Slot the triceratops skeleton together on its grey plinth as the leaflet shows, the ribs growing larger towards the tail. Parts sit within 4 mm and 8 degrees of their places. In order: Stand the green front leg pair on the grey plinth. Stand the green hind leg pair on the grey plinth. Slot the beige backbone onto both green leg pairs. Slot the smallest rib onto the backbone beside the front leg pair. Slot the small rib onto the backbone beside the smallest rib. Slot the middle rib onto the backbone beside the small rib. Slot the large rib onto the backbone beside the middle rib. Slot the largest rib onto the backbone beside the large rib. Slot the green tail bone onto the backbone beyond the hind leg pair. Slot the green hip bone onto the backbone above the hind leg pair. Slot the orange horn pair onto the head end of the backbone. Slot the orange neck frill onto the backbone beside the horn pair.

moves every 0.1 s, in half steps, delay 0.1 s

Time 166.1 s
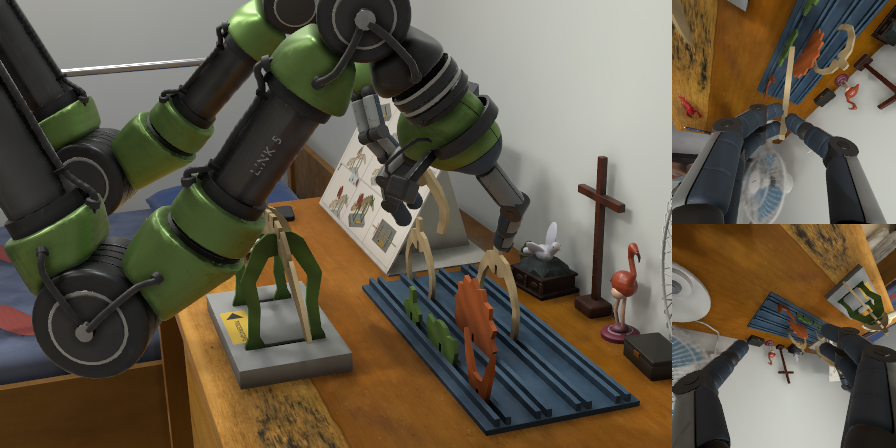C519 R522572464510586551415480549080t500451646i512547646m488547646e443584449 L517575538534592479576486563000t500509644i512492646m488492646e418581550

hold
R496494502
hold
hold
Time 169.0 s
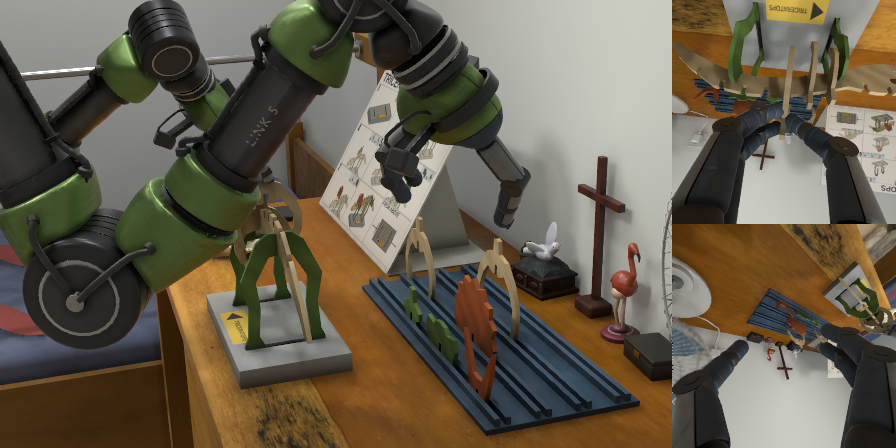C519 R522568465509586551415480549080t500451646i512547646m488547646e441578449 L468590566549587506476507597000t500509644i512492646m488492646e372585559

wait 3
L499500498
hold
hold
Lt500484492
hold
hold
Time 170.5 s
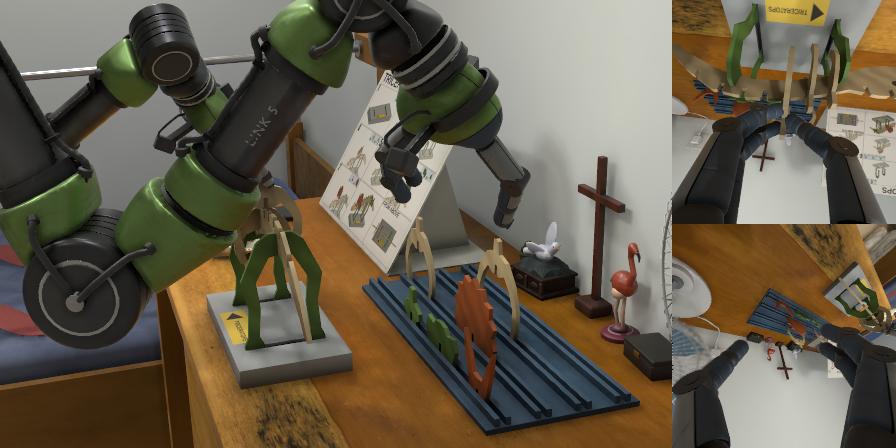C519 R522568465509586551415480549080t500451646i512547646m488547646e441578449 L468592566549587506477507597000t500509644i512492646m488492646e371585559

L497520499498500501500
L497520499
L498522501499500503500
L498522501
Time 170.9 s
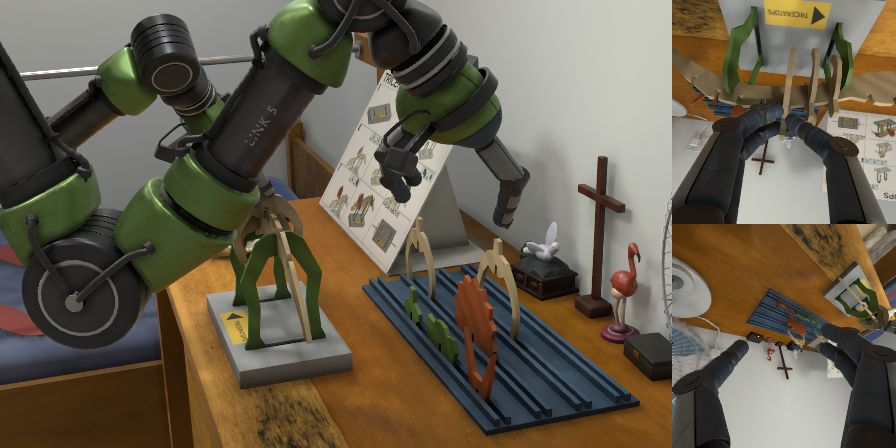C519 R522568464510586551415480549080t500451646i512547646m488547646e441578449 L468595566549587505477507597000t500509644i512492646m488492646e369584559

L498522501
R498498501 L498520501
hold
hold
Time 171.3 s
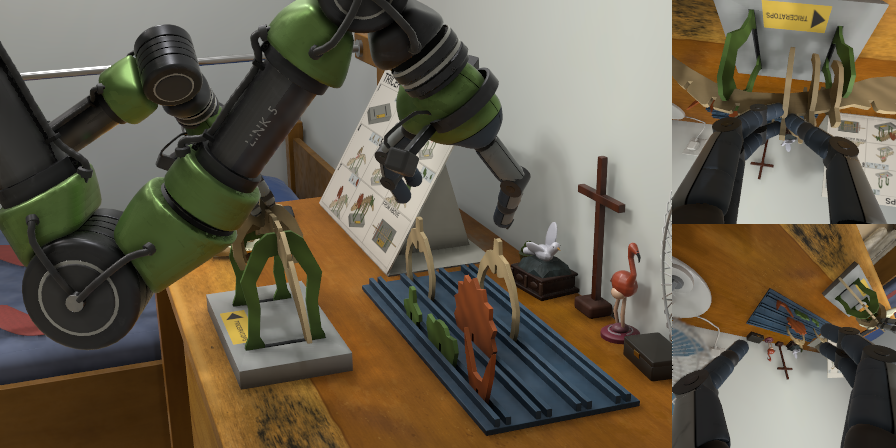C519 R522568464509586551415480549080t500451646i512547646m488547646e442578449 L468598566548588505476507597000t500509644i512492646m488492646e368584559

L496500502
L498498501
hold
hold
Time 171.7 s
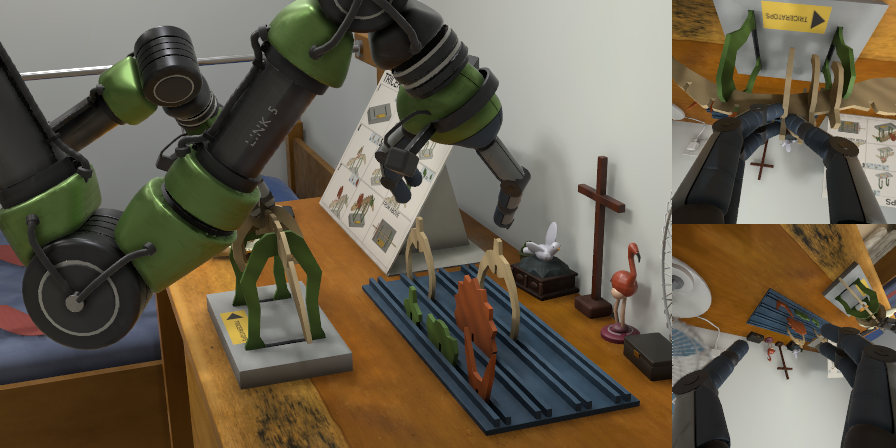C519 R522568464509586551415480549080t500451646i512547646m488547646e442578449 L468599566548588505476507597000t500509644i512492646m488492646e368584559

hold
L496498500
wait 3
Lt500488495i500513494m500512495
Lt500496498i500504498m500504498
Lt500501500i500499500m500499500
Lt500502500i500498500m500498500
Lt500503500i500497500m500497500
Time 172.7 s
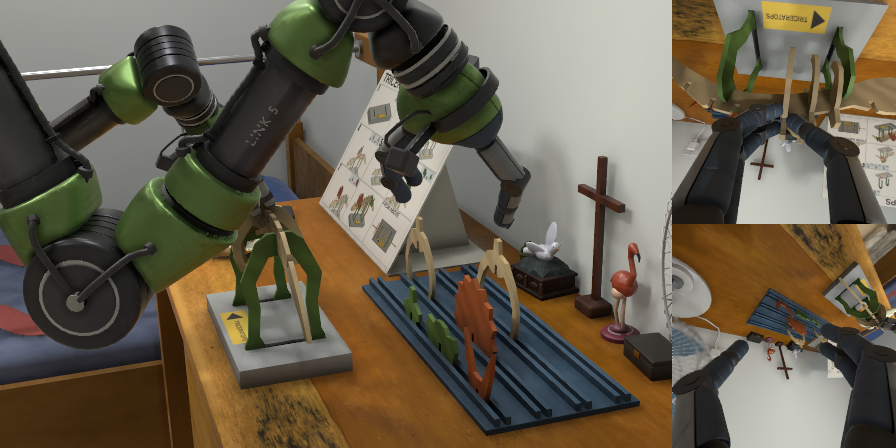C519 R522568464509586551415480549080t500451646i512547646m488547646e442578449 L468598566548588505476507597003t500511645i512491647m488491647e368584559

Lt500503500i500496500m500496500
Lt500503500i500497500m500497500
Lt500503500
L498498501
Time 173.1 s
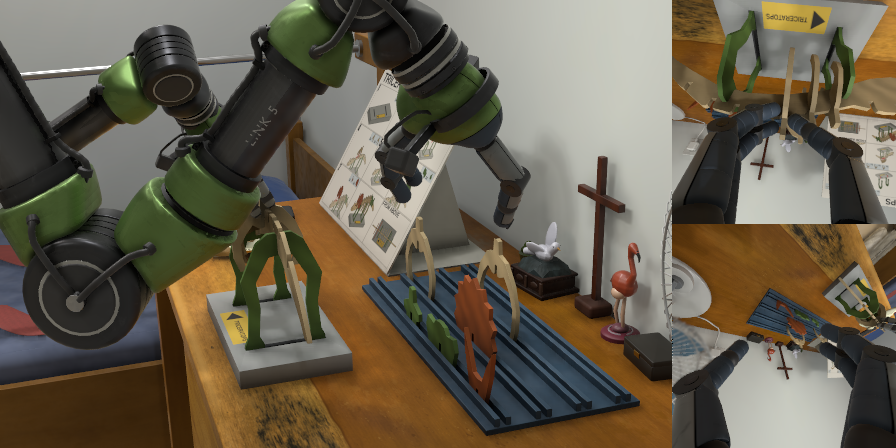C519 R522568464509586551415480549080t500451646i512547646m488547646e442578449 L468598566548588505476507597009t500513645i512487647m488487647e368584559

L499488503t500502500
L501476502t500502500
L506462504
L511456504t500500501i500499500m500499500
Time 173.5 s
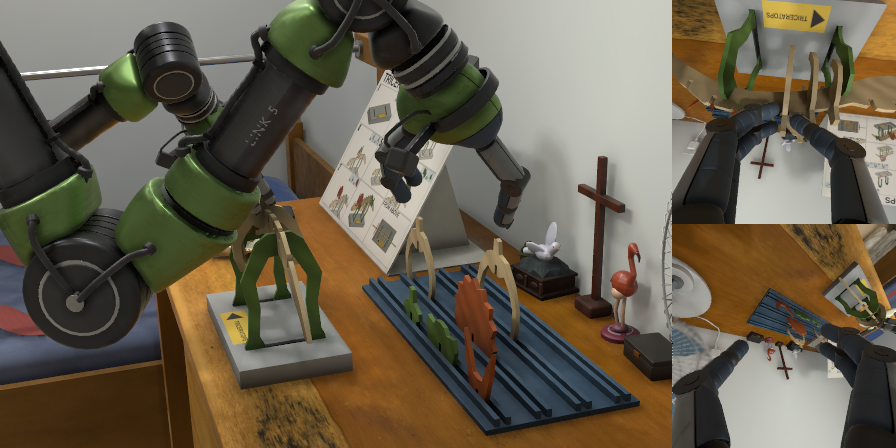C519 R522568465509586551415480549080t500451646i512547646m488547646e442578449 L468597566548588505476507597012t500515644i512486647m488487647e369584559

L517454507
L516458510i500499500m500498500
L511472519i500499500m500499500
L501486526t500501500
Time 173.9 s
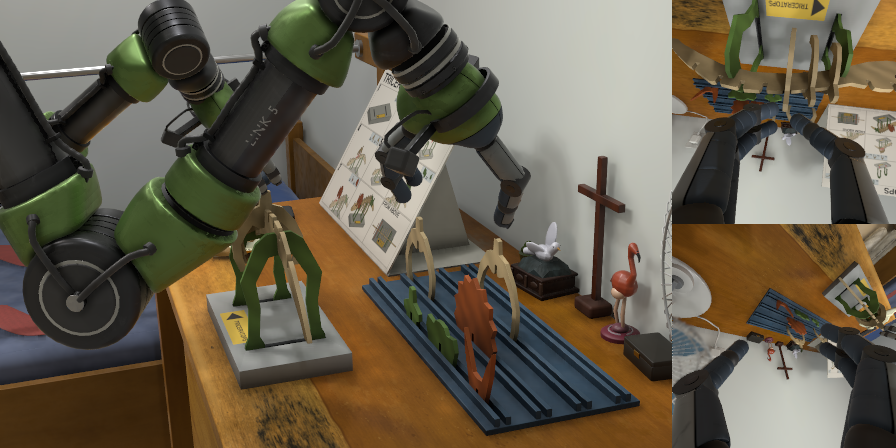C519 R522568465509586551415480549080t500451646i512547646m488547646e442578449 L471590567548588505477507597013t500516645i512486647m488486647e376585558

L496500524
L493508517
L495512509
L496512502
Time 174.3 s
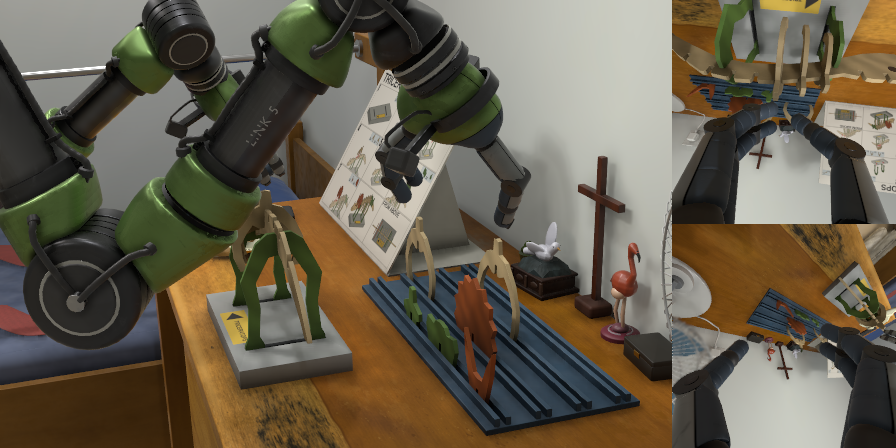C519 R522568465509586551415480549080t500451646i512547646m488547646e442578449 L471589570548588505477507597014t500516645i512485647m488485647e376585558

L497512499
L496512497
L497510499
Li500498501
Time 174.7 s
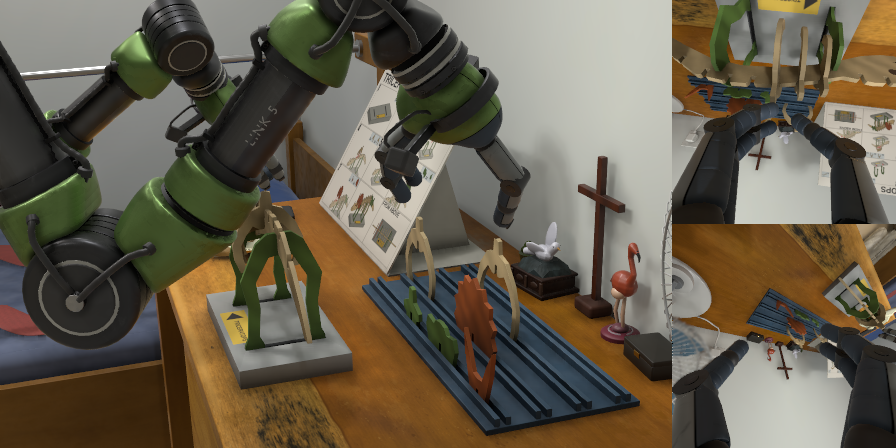C519 R522568464509586551415480549080t500451646i512547646m488547646e442578449 L471590571548588505476507597014t500517645i512486646m488485647e375585558

hold
Li500497501
hold
Li500496502
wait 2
R502504517500496500500t500508500i500491500m500491500 L498490501i500496502
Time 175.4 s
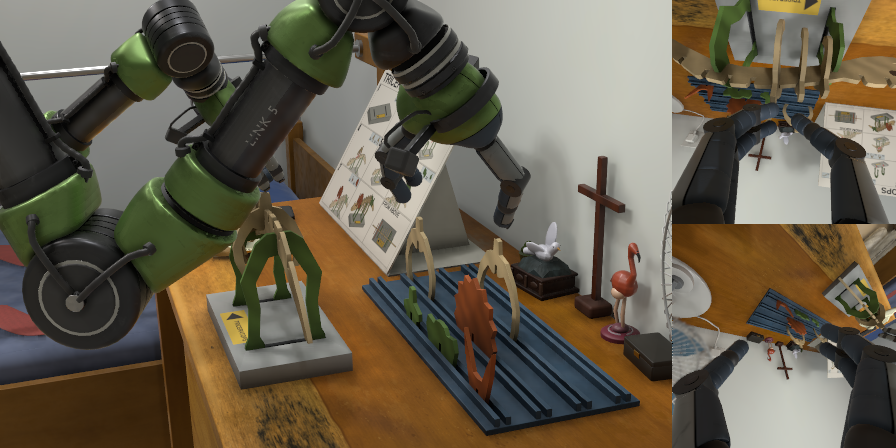C519 R522568464509586551415480549080t500451646i512547646m488547646e442578449 L471591571548588505476507597014t500517645i512486646m488485647e375585558

R505510538501492497500t500512500i500488500m500487500 L501474506500504500500
R511518568501486497500t500512500i500488500m500488500 L510454522497516499500
R513524591503482496500t500512500i500488500m500488500 L520442541493528499500i500501500
R514532616503478496500t500512500i500488500m500488500 L530436572489544501500i500502499
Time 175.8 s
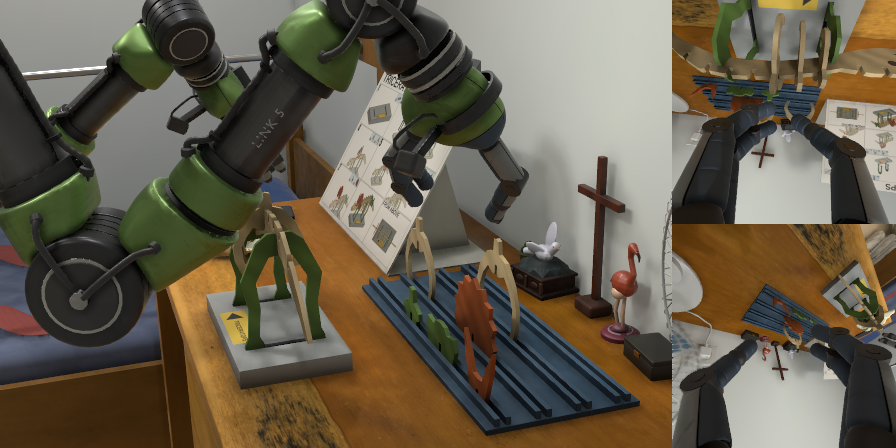C519 R524570472507585552413481544056t500463646i512536646m488536646e441578451 L472586572548588502481508598016t500517645i512483648m488485647e377585558

R512538632504474494500t500512500i500488500m500488500 L535436596489556501500t500504500i500498499m500495500
R510540640504472494500t500513500i500488500m500488500 L534440617489564501500t500512500i500489499m500487500
R507542643504472494500t500504499i500498500m500498500 L531446625488566499500t500520500i500480500m500479500
R505542644504474494500t500512496i500491498m500491498 L526452618490560498500t500525500i500475500m500475500
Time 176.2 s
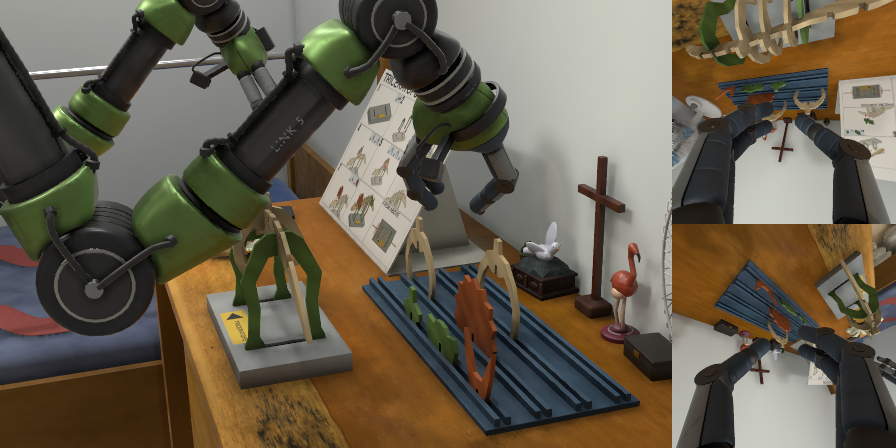C519 R526577493501584554406482530027t500478646i512522647m488522647e441579456 L479576587544588480513515598030t500524646i512478647m488477647e389584561

R503542645504474494500t500502500i500499500m500499500 L520456601493554499500t500521500i500478500m500478500
R502542643505474491500t500510497i500492498m500492498 L512462576495542498500
R502540639505474491500t500498502i500499501m500500501 L507470552497530499500
R502538628503476492500t500504499i500495499m500496499 L502480528499516498500
